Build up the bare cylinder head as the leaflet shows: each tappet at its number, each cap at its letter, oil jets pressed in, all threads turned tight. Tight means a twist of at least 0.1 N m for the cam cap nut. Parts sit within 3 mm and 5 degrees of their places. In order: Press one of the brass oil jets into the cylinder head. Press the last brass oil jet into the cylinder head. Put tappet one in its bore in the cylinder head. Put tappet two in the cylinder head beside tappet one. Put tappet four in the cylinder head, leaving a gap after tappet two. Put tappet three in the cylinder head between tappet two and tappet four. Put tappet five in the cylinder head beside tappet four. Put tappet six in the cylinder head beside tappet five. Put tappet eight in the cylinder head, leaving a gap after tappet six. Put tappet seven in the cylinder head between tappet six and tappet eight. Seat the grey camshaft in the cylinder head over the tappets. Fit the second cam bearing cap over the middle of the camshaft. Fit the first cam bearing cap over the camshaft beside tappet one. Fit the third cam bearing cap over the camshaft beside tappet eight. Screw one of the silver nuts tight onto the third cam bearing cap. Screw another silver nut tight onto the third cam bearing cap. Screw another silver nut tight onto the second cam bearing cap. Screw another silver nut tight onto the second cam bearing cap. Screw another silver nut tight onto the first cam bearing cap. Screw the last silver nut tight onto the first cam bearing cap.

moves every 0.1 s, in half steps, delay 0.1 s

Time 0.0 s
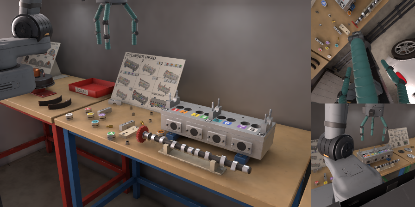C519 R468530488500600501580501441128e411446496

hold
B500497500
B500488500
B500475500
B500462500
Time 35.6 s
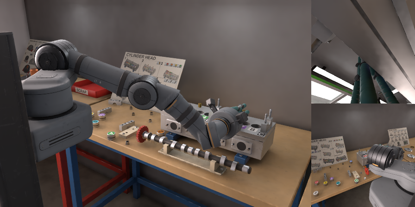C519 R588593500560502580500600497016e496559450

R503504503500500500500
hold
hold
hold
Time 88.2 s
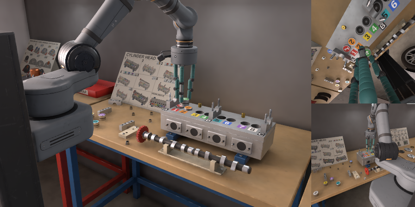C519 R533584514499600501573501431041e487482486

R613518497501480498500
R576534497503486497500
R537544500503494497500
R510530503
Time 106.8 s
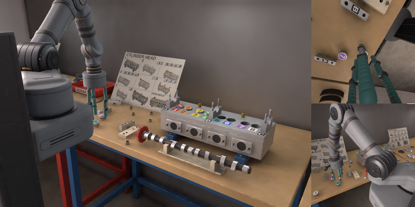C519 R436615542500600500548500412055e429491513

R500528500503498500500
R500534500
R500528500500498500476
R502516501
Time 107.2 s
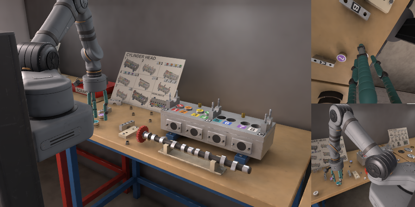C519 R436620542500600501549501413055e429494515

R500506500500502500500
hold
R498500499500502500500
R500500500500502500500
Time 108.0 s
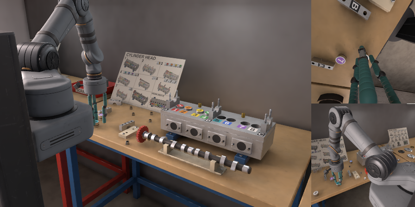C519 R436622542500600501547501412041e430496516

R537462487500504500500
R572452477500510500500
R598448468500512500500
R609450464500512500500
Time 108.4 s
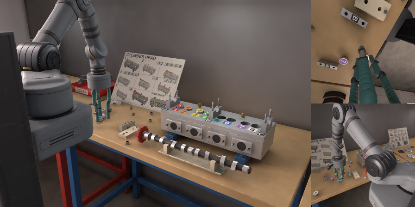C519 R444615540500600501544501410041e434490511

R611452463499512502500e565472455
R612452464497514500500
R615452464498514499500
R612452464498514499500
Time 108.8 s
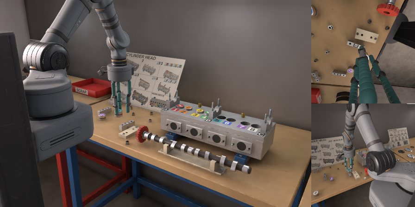C519 R468604533499600501535502407041e449483502

R613452463498514499500
R613452463498514499500
R612452464500512500500
R612452464500512500500
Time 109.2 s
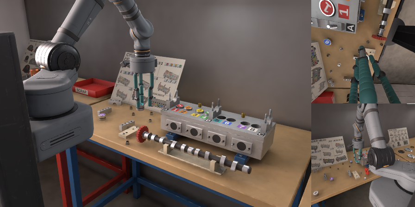C519 R492593525500600501526501403041e462479494

R612454464501514498500
R612454464501514498500
R612454464498514499500
R613456463498514499500
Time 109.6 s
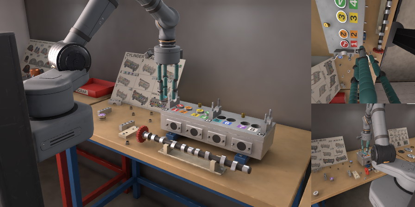C519 R517583518500600502516502401041e475479487

R613458463501514498500
R613458463501514498500
R615462464501514498500
R618470464500514500500
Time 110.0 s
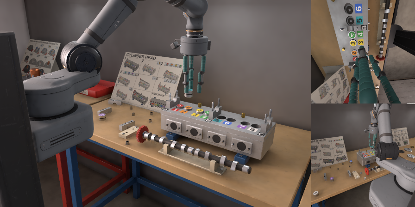C519 R542573510500600501506501400041e492483482

R618494464500514500500
R608522466501514498500
R572568477503514497500
R532600493503512497500
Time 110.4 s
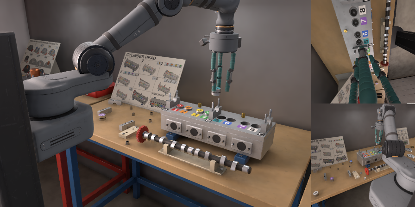C519 R566571502499600500495500400041e513496477

R506594505
R500570506500502497500e498530514
R499536502
hold
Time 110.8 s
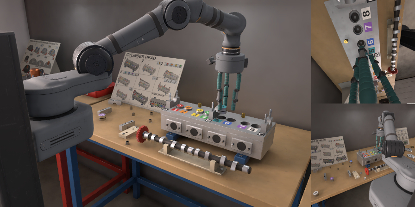C519 R571590501500600501489501401041e517505478

hold
R499500502
hold
hold
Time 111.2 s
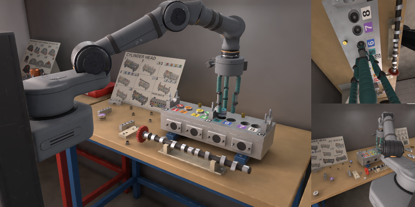C519 R571591501501600501489501401041e517505478

R499502502
R499506502500498500500
R499510502
R499512502
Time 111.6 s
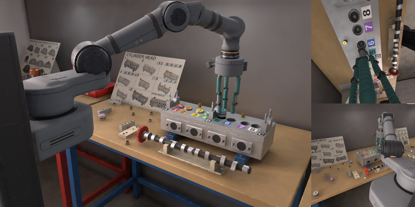C519 R570592501500600501489501401041e517505479

R500510500
R500510500
R500510500
R500510500
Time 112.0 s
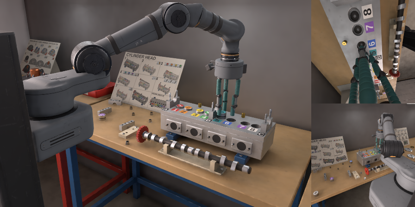C519 R570594501500600501490501401041e517506479

R500510500
R499510502
R499510502
R500510500
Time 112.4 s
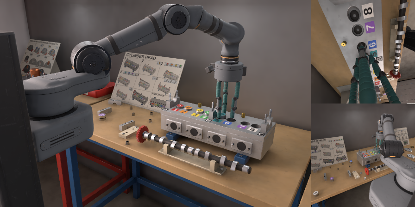C519 R570597501500600501490501401041e517507479

R500508500
R500504500502500501500
hold
hold
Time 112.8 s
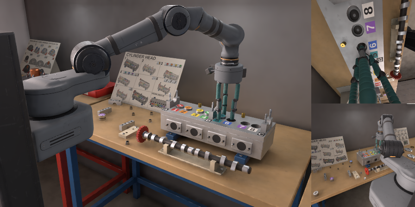C519 R570598501500600501490501401041e518508479

R500500500
hold
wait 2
R500502500500500500510
R500502500500500500508
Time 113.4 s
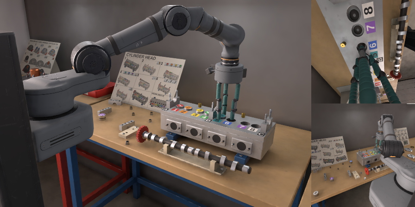C519 R570598501500600502490502401041e518508479

R499502502
hold
hold
hold
R502492501
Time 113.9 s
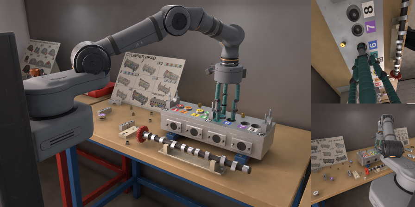C519 R570598501500600502490502401049e518508479

R500474500
R501446498
R500410497
R491388508500498500497
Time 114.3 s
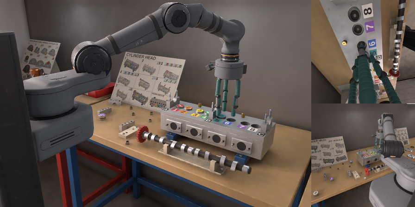C519 R570592501500600502490502401049e517505478

R470394532
R444420560499498502500
R426452584499496502500
R414474595
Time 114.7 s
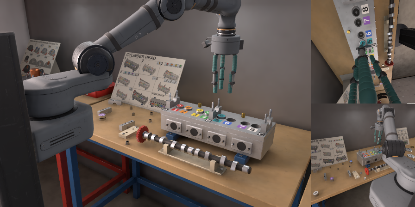C519 R565571507501600502491502400046e511496480

R411488595499498502500
R412496593499498502500
R413506596499496502500
R413516596
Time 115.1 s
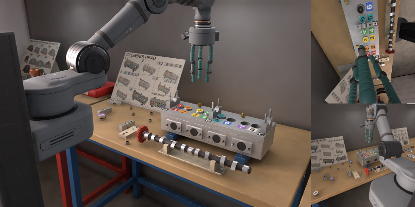C519 R546567528500600501493501400046e499492491

R417528595500498500500
R419544589500496500500
R427564580
R439586569502496501500
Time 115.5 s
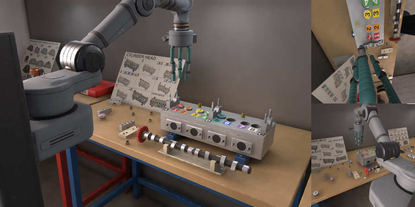C519 R527573548500600500496500400046e488496504

R456604552e474550543
R469618537
R475620529503498500500
R483614523
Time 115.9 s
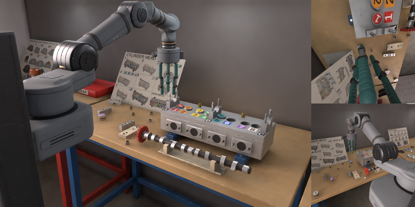C519 R516595559499600500497500400046e482507514

R490588515501498498500
R495560509
R499526504
R502506501
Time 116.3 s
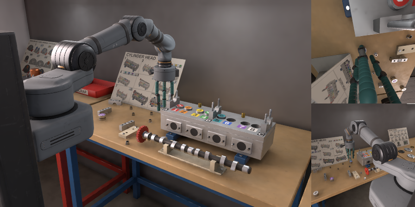C519 R513614563499600499498499400046e482518519

hold
hold
R503514500503498500500
R504528498503496500500
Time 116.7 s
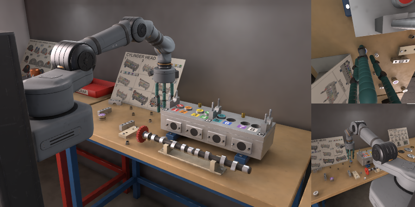C519 R513615563499600500498500400046e482519519

R503532497
R503528500500498500477
R500518500
hold
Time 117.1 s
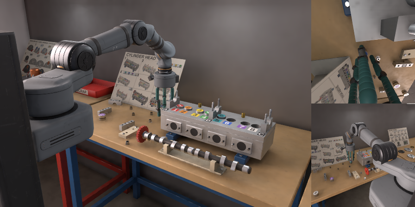C519 R513621563499600501501501400045e483522519

R500500500500502500500
R500500500500504500500
hold
R500500500
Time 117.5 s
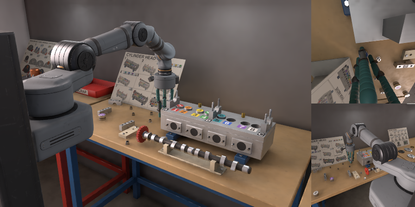C519 R513622563499600501499501400034e483523519

hold
hold
R500490500
R500474500
R498438499
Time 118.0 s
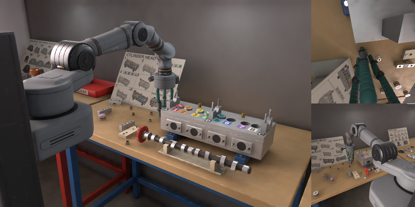C519 R513622563499600501499501400033e483522519

R498404496500502500500
R497380495
R498374493499504502500
R506374487
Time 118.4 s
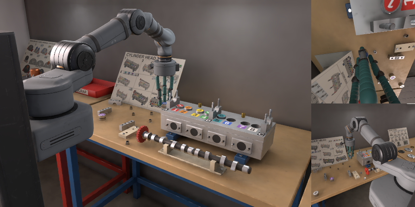C519 R513603562500600502498502400033e480510516

R518382473497502500500
R539398452498504499500
R560418433499504502500
R576442417499504502500
